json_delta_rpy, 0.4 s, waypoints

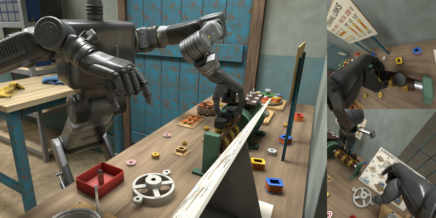R 513 -152 240, 19 29 -94, 82 48 31, 51, tips 15 2 124, 15 91 126, 6 44 74, -10 41 66, -22 39 60. L 560 155 160, 0 0 -100, -52 -85 0, 36, tips 15 -21 124, 23 -72 126, 6 -72 125, -10 -41 66, -22 -39 60. Camera 1002 -451 414, -74 60 -32, 63 78 1

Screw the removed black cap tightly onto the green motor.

{"right": {"position": {"x": 0.2, "y": -0.1, "z": -0.3}, "thumb": {"thumb_x": 0.1, "thumb_y": -0.5, "thumb_z": 0.0}, "index": {"index_x": 0.0, "index_y": 0.2, "index_z": 0.0}, "middle": {"middle_x": 0.0, "middle_y": 0.0, "middle_z": 0.1}, "ring": {"ring_x": 0.0, "ring_y": 0.0, "ring_z": -0.6}, "little": {"little_x": 0.2, "little_y": 0.0, "little_z": 0.1}}, "left": {"position": {"x": 1.5, "y": -1.2, "z": -2.8}, "rotation": {"roll": 0.2, "pitch": 0.3, "yaw": 23.3}, "thumb": {"thumb_x": -0.1, "thumb_y": -0.1, "thumb_z": 0.0}, "index": {"index_x": 0.0, "index_y": 0.1, "index_z": 0.0}, "middle": {"middle_x": 0.0, "middle_y": 0.2, "middle_z": -0.1}, "ring": {"ring_x": 0.0, "ring_y": 0.3, "ring_z": -0.7}, "little": {"little_x": -0.1, "little_y": -0.1, "little_z": -0.6}}}
